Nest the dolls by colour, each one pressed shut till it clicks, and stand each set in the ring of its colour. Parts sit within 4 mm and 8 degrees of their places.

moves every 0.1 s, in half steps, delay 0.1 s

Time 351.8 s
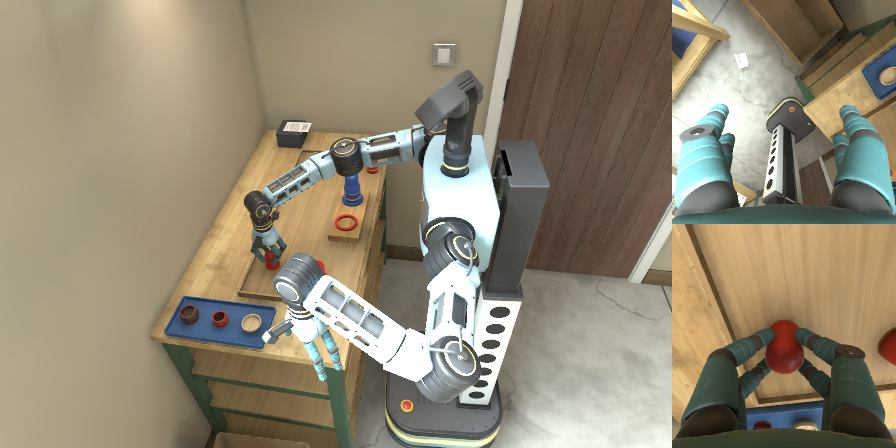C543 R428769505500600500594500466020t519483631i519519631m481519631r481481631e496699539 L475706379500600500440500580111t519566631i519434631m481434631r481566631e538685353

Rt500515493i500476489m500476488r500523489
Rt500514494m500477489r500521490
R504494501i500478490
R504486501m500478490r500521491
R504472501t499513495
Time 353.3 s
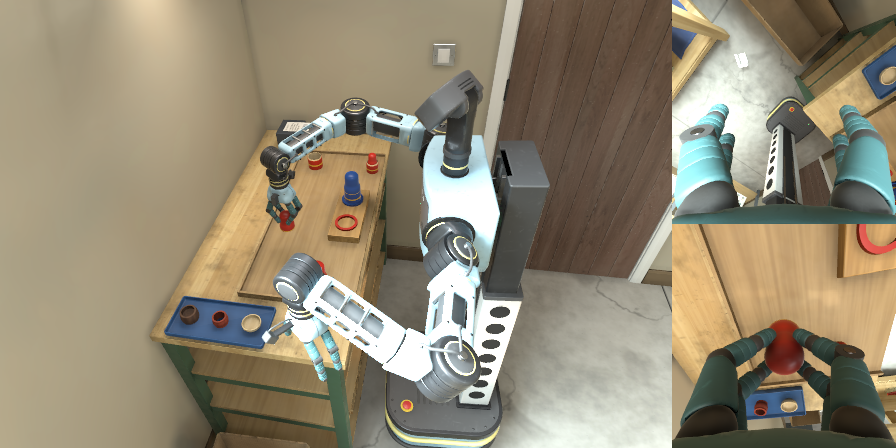C543 R445741524499600500594501466016t519485630i519517630m481517630r481484630e503683570 L475706379500600500440500580111t519566631i519434631m481434631r481566631e538686353

R588466599
R588466602
R588468602
R588468602
R589470600
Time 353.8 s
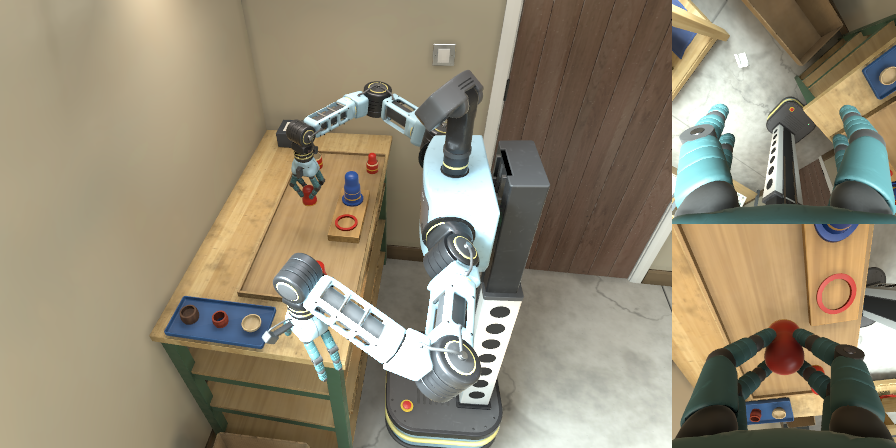C543 R463734545499600500594501466016t519485630i519517630m481517630r481484630e521681592 L475706379500600500440500580111t519566631i519434631m481434631r481566631e538686353

R589468600
R589468600
R588468602
R588470602
R588470602
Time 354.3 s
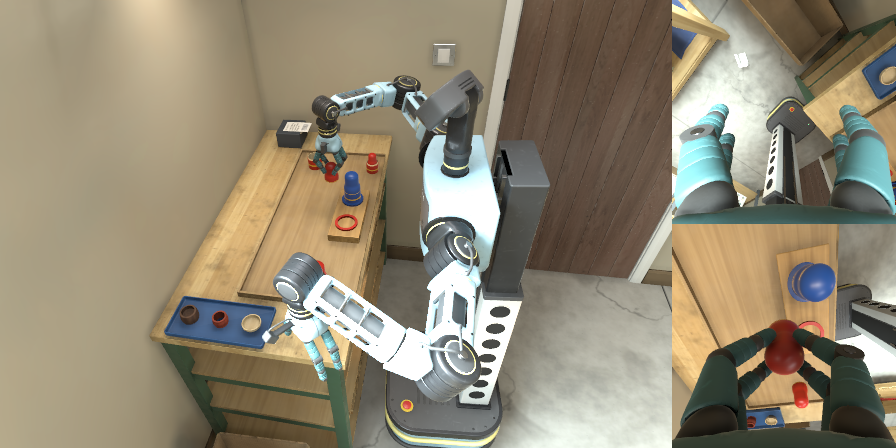C543 R482727566499600499594501466016t519485630i519517630m481517630r481484630e545684604 L475706379500600500440500580111t519566631i519434631m481434631r481566631e538686353

R589474600
R589480600
R589492600
R588514599
R581536592e595536483
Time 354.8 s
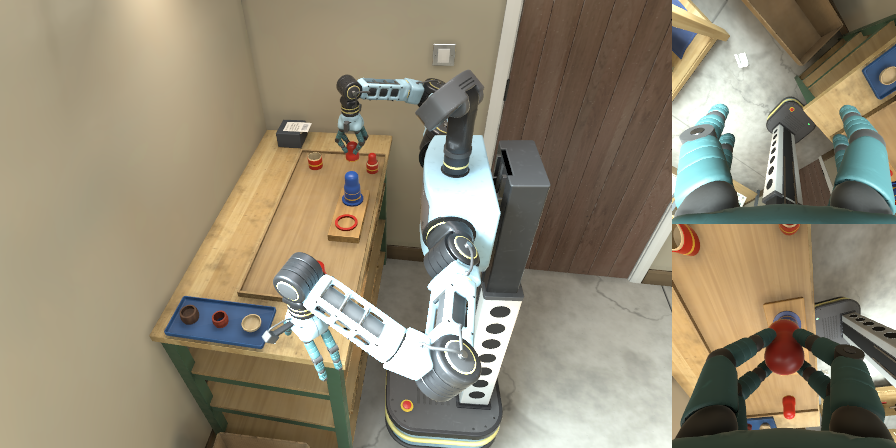C543 R500723588499600499594501466016t519485630i519517630m481517630r481484630e569689606 L475706379500600500440500580111t519566631i519434631m481434631r481566631e538685353

R564560572i501478489m501478490r501521491
R542574546
R522572523i501478490m501478490r501521491
R510556510
R506532503i501478490m501478490r501521491
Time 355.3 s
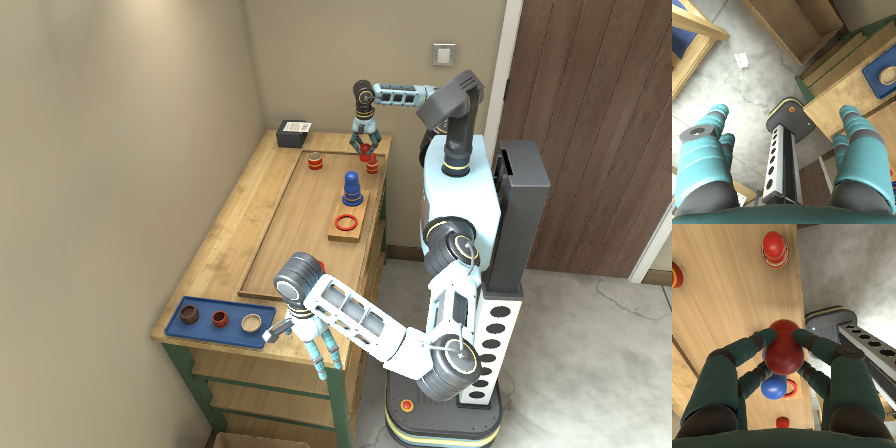C543 R511736600500600499594500466015t519485630i519516630m481517630r481484630e585695603 L475706379500600500440500580111t519566631i519434631m481434631r481566631e538685353

Ri501478490m501478490r501521491
Ri501478490m501478490r501521491
Ri501478490m501478490r501521491
Ri501478490m501478490r501521491
Ri501478490m501478490r501521491
Ri501478490m501478490r501521491
R501500499i502478490m502478490r502521491
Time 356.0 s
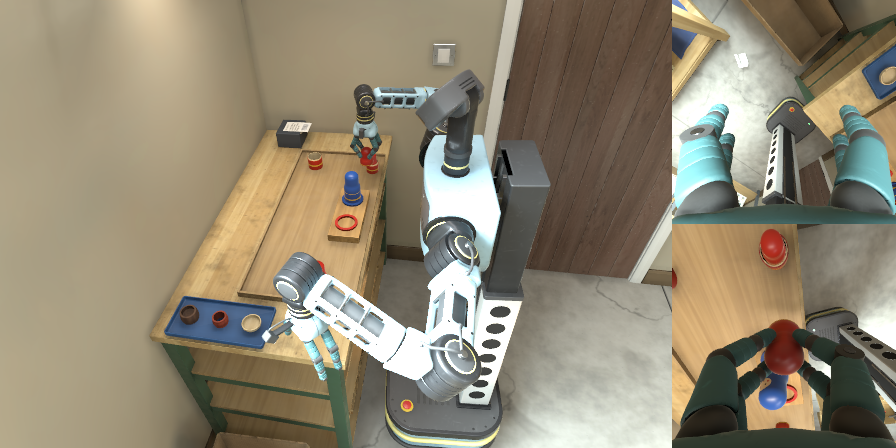C543 R511739600500600500594500466015t519485630i519516630m481517630r481484630e587695603 L475706379500600500440500580111t519566631i519434631m481434631r481566631e538685353

R500500497i502478490m502478490r502521491
Ri502478490m502478490r502521491
Ri502478490m502478490r502521491
Ri502478490m502478490r502521491
Ri502478490m502478490r502521491
Ri502478490m502478490r502521491
Ri502478490m502478490r502521491 B500496500
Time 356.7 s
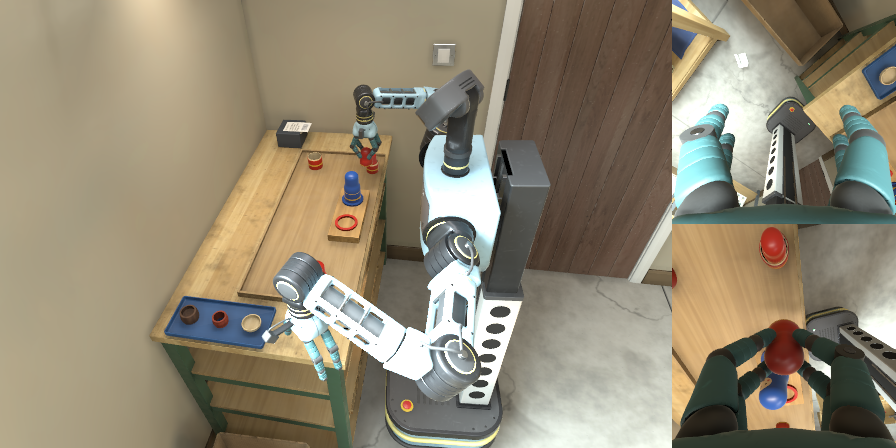C543 R511739600500600500594500466015t519485630i519516630m481517630r481484630e586695603 L475706379500600500440500580111t519566631i519434631m481434631r481566631e538685353

Ri502478490m502478490r502521491 B499484499
Ri502478490m502478490r502521491 B498469499
Ri502478490m502478490r502521491 B497456498
R505506514i502478490m502478490r502521491 B497452498
Ri502478490m502478490r502521491 B497455498
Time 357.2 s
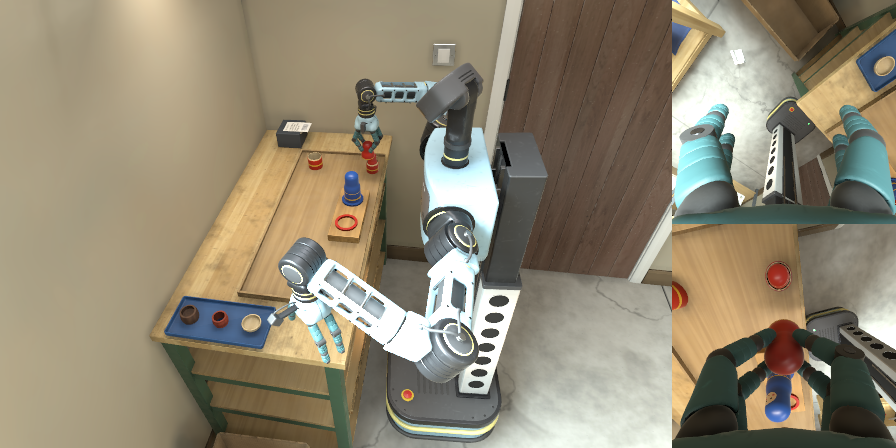C543 R513739613500600500594500465015t519485630i519516630m481517630r481484630e588695613 L476706392500600500441500580111t519566631i519434631m481434631r481566631e539685364

Ri502478490m502478490r502521491 B497466499
Ri502478490m502478490r502521491 B498483499
Ri502478490m502478490r502521491
Rt498512496i502478490m502478490r502521491
Ri502478490m502478490r502521491
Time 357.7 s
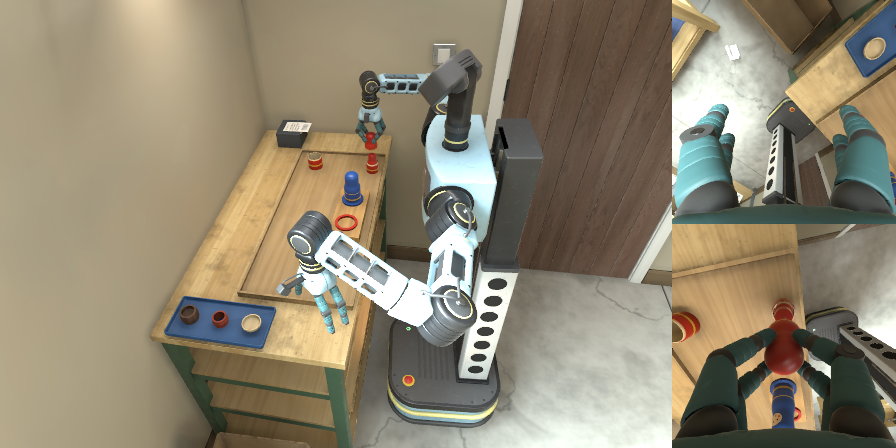C543 R516739626500600499594500465015t519485630i519516630m481517630r481484630e592695628 L478706406500600500441500581111t519566631i519434631m481434631r481566631e541686379

R503502506500500500500i502478490m502478490r502521491
Rt499513495i502478490m502478490r502521491
Ri502479490m502478490r502521490
Ri502479490m502478490r502521490
Ri502479490m502478490r502521490
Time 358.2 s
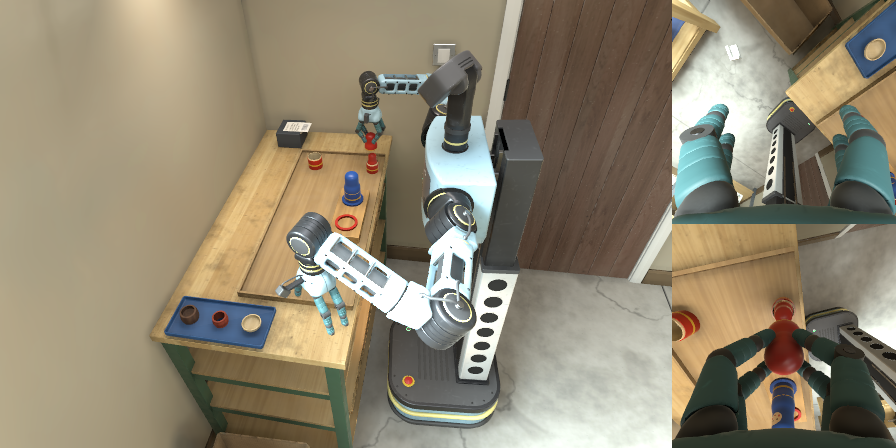C543 R516739625500600500594500465016t518484630i519516630m481517630r481483630e592695627 L478706405500600500441500581111t519566631i519434631m481434631r481566631e541685378

Ri502479490m502478490r502521491
Ri502479490m502478490r502521491
Ri502479490m502478490r502521491
Ri502479490m502478490r502521490
R503504500i502479490m502478490r502521490
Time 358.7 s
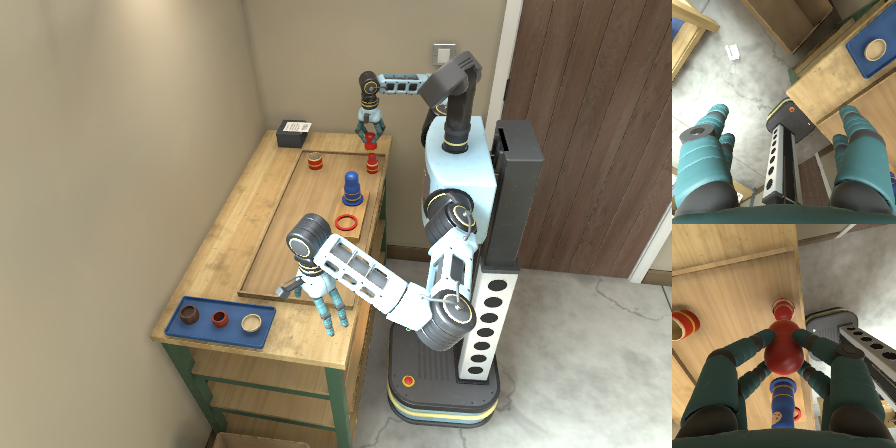C543 R516739625500600500594500465016t518484630i519516630m481517630r481483630e592695627 L478706404500600500441500581111t519566631i519434631m481434631r481566631e541685378

R503518500i502479490m502478490r502521490
R503532500i502479490m502478490r502521491
R503536500i502479490m502478490r502521491
R503530500i502479490m502478490r502521491
R503518500i502479490m502478490r502521490
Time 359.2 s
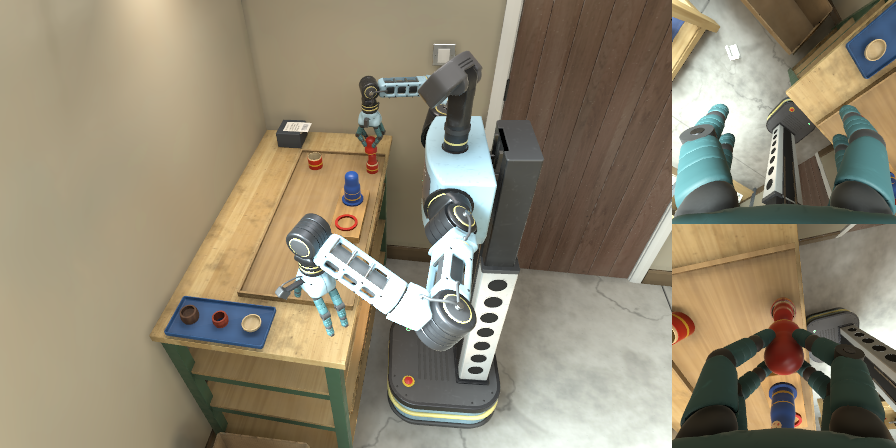C543 R516743625500600500594500465016t518484630i519516630m481517630r481483630e592695627 L478706404500600500441500581111t519566631i519434631m481434631r481566631e541685378

R501508499i502479490m502478490r502521490
Ri502479490m502478490r502521490
Ri502479490m502478490r502521490
Ri502479490m502478490r502521491
R503500500i502479490m502478490r502521491
Ri502479490m502478490r502521490
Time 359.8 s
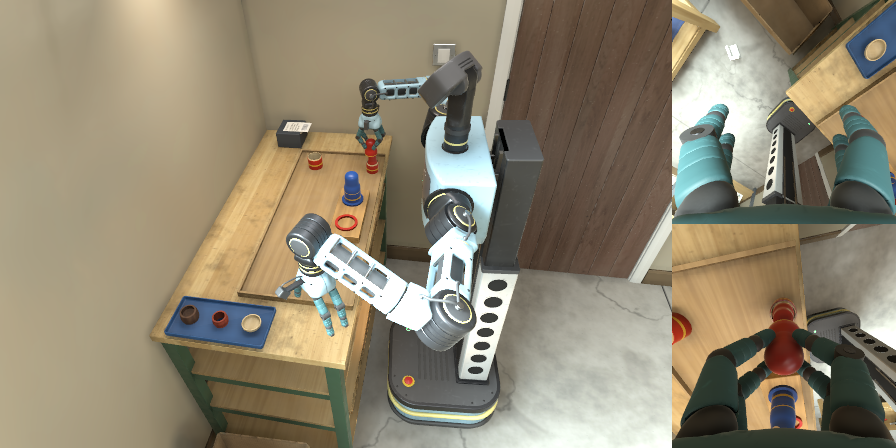C543 R516746625500600500594500465016t518484630i519516630m481517630r481483630e592694627 L478706404500600500441500581111t519566631i519434631m481434631r481566631e541685378

Ri502479490m502478490r502521490
Ri502479490m502478490r502521490
Ri502479490m502478490r502521490
Ri502479490m502478490r502521490
R504500504t499519492i502472485m502470484r502528485
R506504514t499523489i502466480m502465479r502534480
R508510523i502466479m502465478r502534479
R507516521i502466479m502465479r502534480
R506522517t499522489i502466479m502465479r502534480
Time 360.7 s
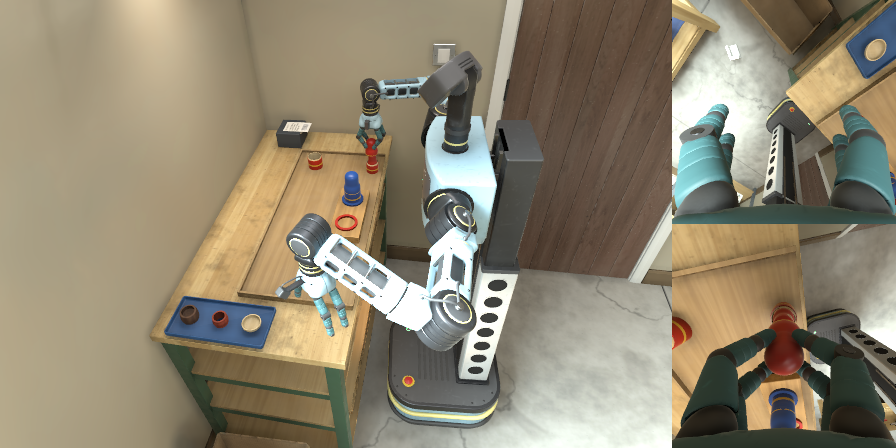C543 R517747627500600500594500465015t519485630i519516630m481516630r481484630e593694627 L478706404500600500441500581111t519566631i519434631m481434631r481566631e541685378

R503528508i502466479m502465479r502534480
R503532503i502466479m502465479r502534480
R501536499i502466479m502465479r502534480
R503538500i502466479m502465479r502534480e500506500
R503536500i502466479m502465479r502534480
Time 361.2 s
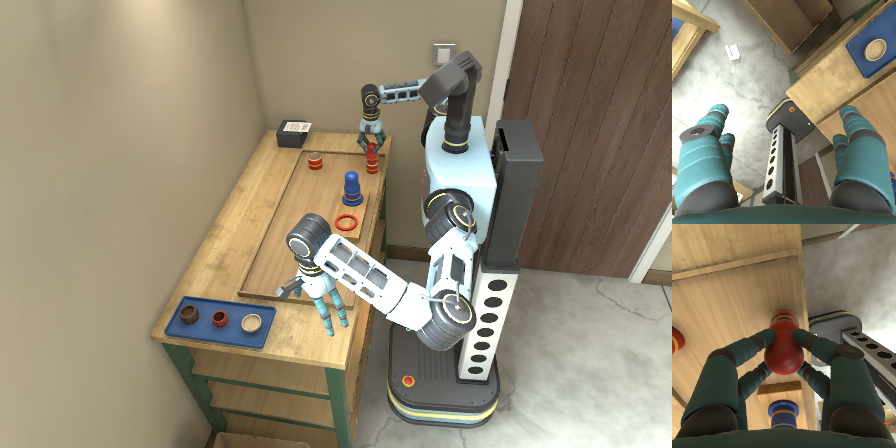C543 R517754629500600500594500465015t519485630i519516630m481516630r481484630e593694627 L478706404500600500441500581111t519566631i519434631m481434631r481566631e541685378

R503532500i502466479m502465479r502534480
R503526500i502466479m502465479r502534480
R501520499i502466479m502465479r502534480
R501518499i502466479m502465479r502534480
R501514499i502466479m502465479r502534480
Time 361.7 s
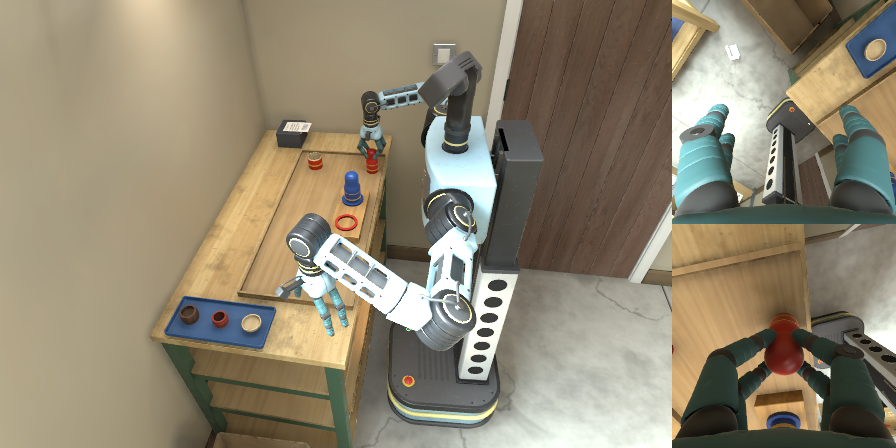C543 R517760629500600500594500465015t519485630i519516630m481516630r481484630e593695627 L478706404500600500441500581111t519566631i519434631m481434631r481566631e541685378

Ri502466479m502465478r502534479
Ri502466479m502465478r502534479
Ri502466479m502465478r502534479
Ri502466479m502466479r502534479
Ri502466479m502466479r502534479
R501506501t499518491i502470483m502470483r502529483
R501496501t499515494i502475487m502474487r502525488
R501484501t499513495i502478490m502478490r502521490
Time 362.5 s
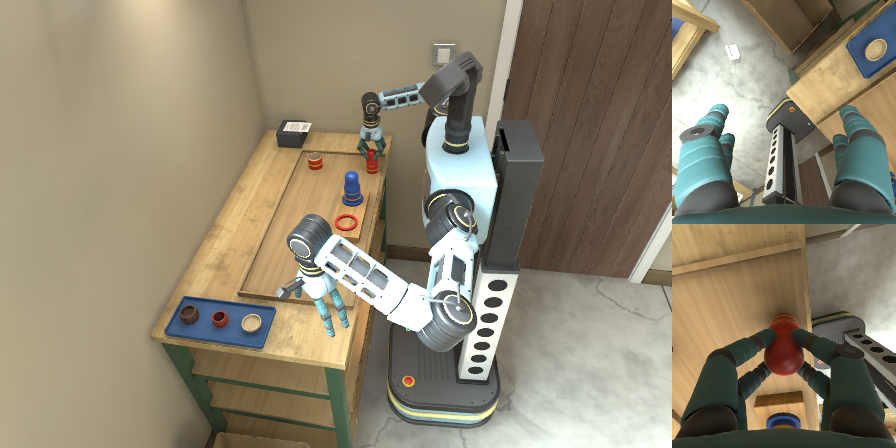C543 R517760629500600500594500465015t519485630i519516630m481516630r481484630e593694627 L478706404500600500441500581111t519566631i519434631m481434631r481566631e541685378

R497470503t499511496i503481491m503480491r503519491
R486456503t499511496i503482492m503482492r503518492
R466448505t499510497i503483493m503483493r503517493
R439446510t499509497i503484493m503484493r503516493
R414450515i503485494m503484494r503516494
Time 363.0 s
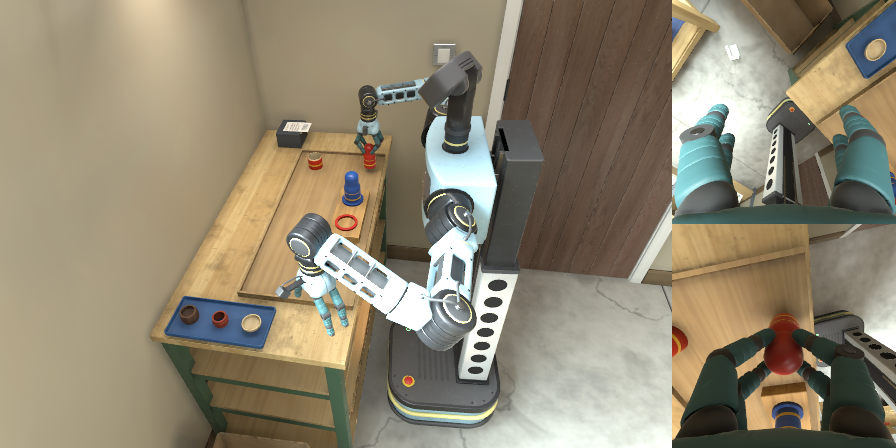C543 R513753630500600500594500465016t519484630i519516630m481517630r481483630e591694627 L478706404500600500441500581111t519566631i519434631m481434631r481566631e541685378

R395458519i503486494m503485494r503516494
R385466521i503486494m503485494r503515494
R383472521t499509497i503486494m503485494r503515494
R383476521i503486494m503486494r503515494
R383478521i503486494m503486494r503515494e380476487
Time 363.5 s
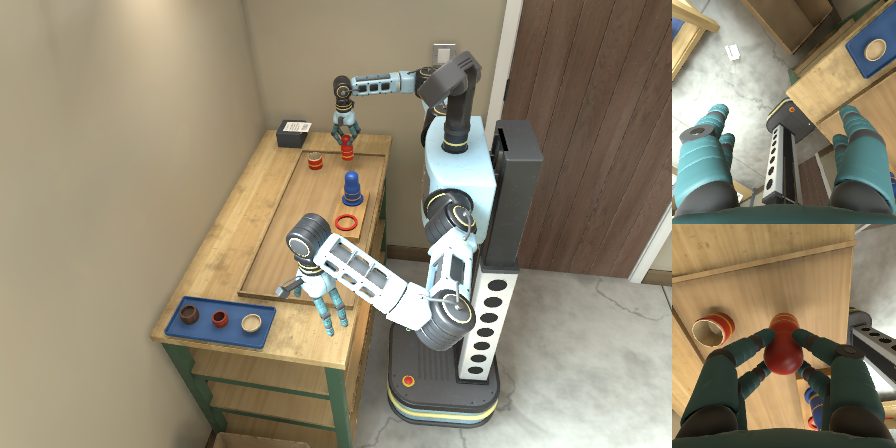C543 R490745634501600499594499465016t519484631i519516630m481517630r481483630e569690631 L478706405500600500441500581111t519566631i519434631m481434631r481566631e541685378

R381482522i503486494m503486494r503515494e377474475
R384486522i503486494m503486494r503515494
R394490521i503486494m503486494r503515494
R412494517i503486494m503486494r503515494
R438504511i503486495m503486495r503515494
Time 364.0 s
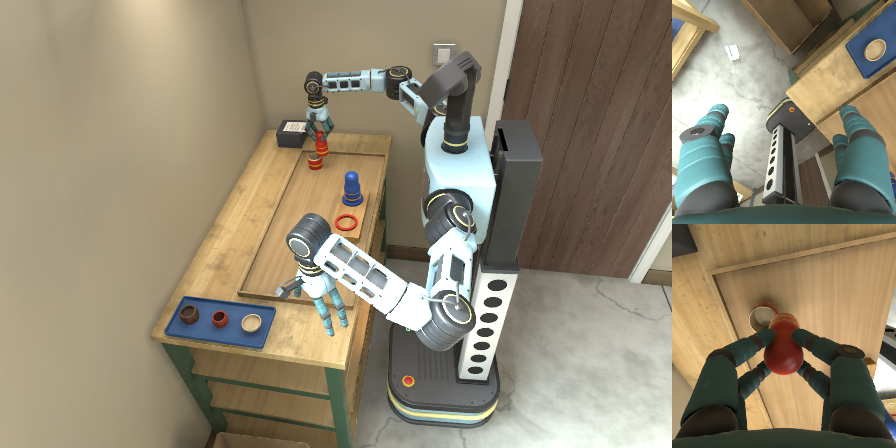C543 R465742639501600499594499465016t519484630i519516630m481517630r481483630e542685626 L478706404500600500441500581111t519566631i519434631m481434631r481566631e541686378

R462508507i503486495m503486495r503515494
R482506504i503486495m503486495r503515494
R492502503i503486494m503486494r503514494
Ri503486494m503486494r503514494
Ri503486494m503486494r503514494
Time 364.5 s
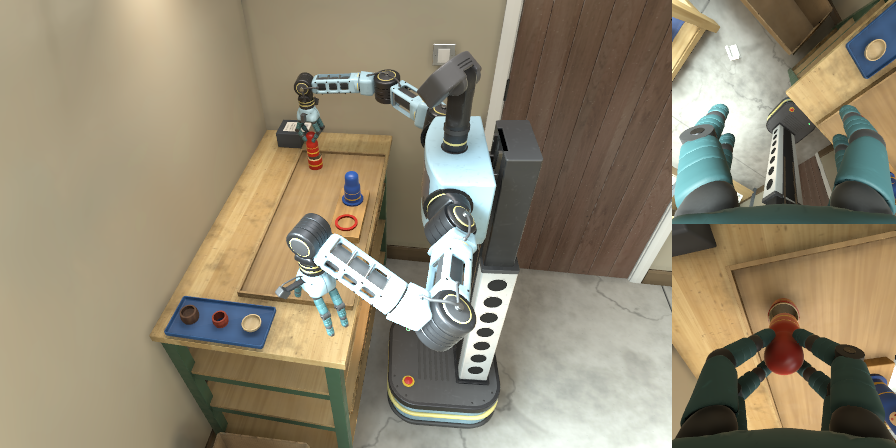C543 R458743640500600500594500465016t519484630i519517630m481517630r481483630e532686621 L478706404500600500441500581111t519566631i519434631m481434631r481566631e541686378

Ri503486495m503486495r503514495
Ri503486495m503486495r503514495
Ri503486495m503486495r503514495
Ri503486495m503486495r503514495
Ri503486495m503486495r503514495
Ri503486495m503486495r503514495
Ri503486495m503486495r503514495
R504500501i503486494m503486495r503514495
R506502509i503486494m503486495r503514495
R507506513i503486494m503486495r503514495
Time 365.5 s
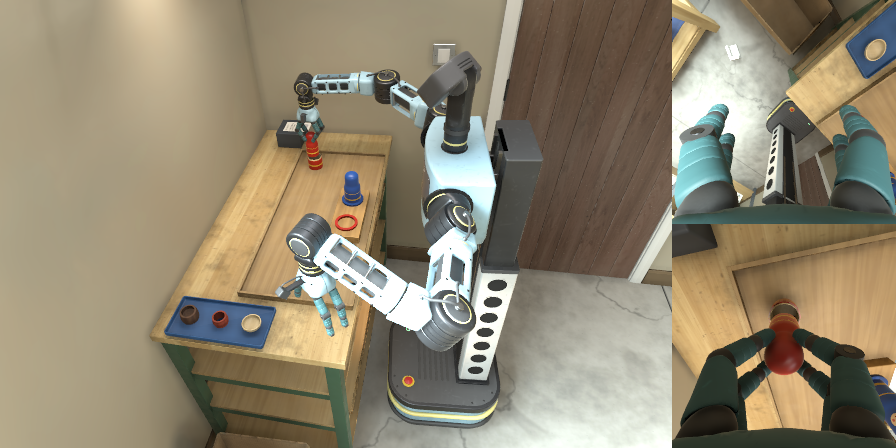C543 R458743640500600500594500465016t519484630i519517630m481517630r481483630e532686621 L478706404500600500441500581111t519566631i519434631m481434631r481566631e541686378

R507510513i503486495m503486495r503514495
R507514507i503486495m503486495r503514495
R504520504i503486495m503486495r503514495
R503524500i503486495m503486495r503514495
R501532499i503486495m503486495r503514495
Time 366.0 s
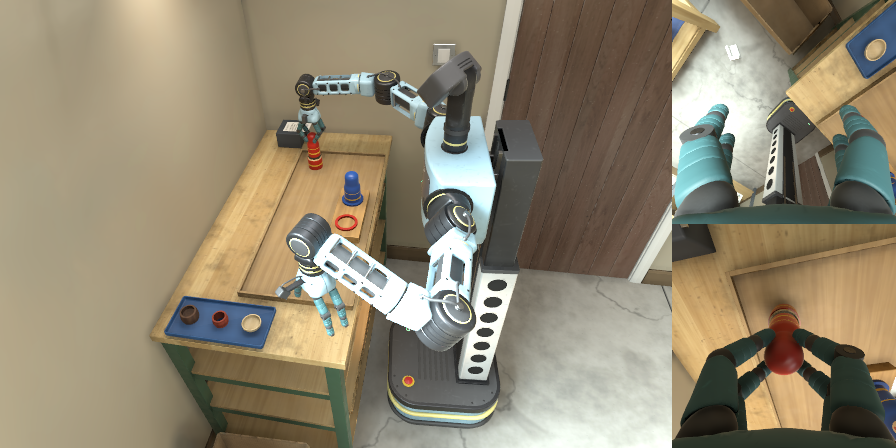C543 R459746642500600500594500465016t519484630i519517630m481517630r481483630e532687621 L478706404500600500441500581111t519566631i519434631m481434631r481566631e541686378

R501536499i503486494m503486495r503514495
R503540500i503486494m503486495r503514495
R503540500i503486494m503486495r503514495
R503538500i503486495m503486495r503514495
R501530499i503486495m503486495r503514495
